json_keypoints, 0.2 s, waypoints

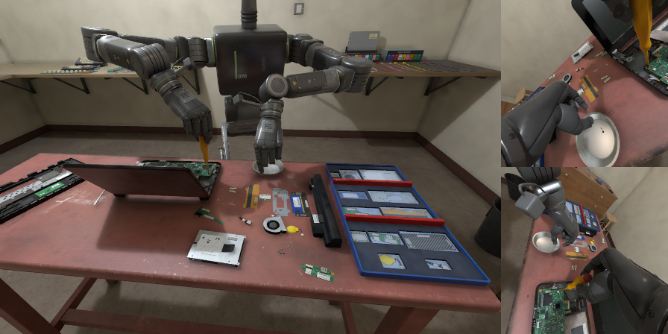R 527 -209 138, -4 8 -100, 70 71 3, 8, tips 15 30 124, 16 60 126, 7 45 63, -10 43 56, -22 41 51. L 550 -47 43, 0 0 -100, -94 34 0, 9, tips 15 -30 125, 15 -64 126, 6 -43 75, -10 -40 66, -21 -39 60. Base. Camera 1098 -165 399, -83 12 -54, 16 99 -2
{"right": {"points": [531.5, -219.0, 257.3, 517.3, -219.0, 137.3, 536.6, -199.2, 138.2], "thumb": [15.0, 30.1, 123.9], "index": [15.9, 60.5, 125.8], "middle": [6.7, 45.1, 62.8], "ring": [-10.0, 43.2, 55.9], "little": [-22.0, 41.5, 51.3]}, "left": {"points": [549.9, -47.7, 163.3, 536.3, -42.4, 43.3, 563.7, -52.3, 43.3], "thumb": [15.4, -29.6, 124.7], "index": [15.0, -64.3, 125.8], "middle": [6.3, -43.4, 74.7], "ring": [-9.7, -40.2, 66.4], "little": [-20.8, -39.2, 59.7]}, "base": [0.0, 0.0, 0.000]}

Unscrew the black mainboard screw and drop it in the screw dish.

{"right": {"points": [535.0, -214.9, 254.8, 522.4, -216.0, 135.1, 529.8, -197.4, 135.8], "thumb": [15.8, 39.7, 121.1], "index": [17.4, 49.9, 122.7], "middle": [6.6, 45.1, 63.2], "ring": [-10.2, 42.5, 56.5], "little": [-21.6, 41.5, 51.3]}, "left": {"points": [550.1, -47.6, 163.2, 536.4, -42.3, 43.2, 563.9, -52.2, 43.2], "thumb": [15.4, -29.2, 124.3], "index": [14.7, -64.2, 125.8], "middle": [6.1, -43.5, 74.2], "ring": [-9.8, -39.5, 65.8], "little": [-21.1, -39.2, 59.0]}, "base": [0.0, -0.2, 0.000]}
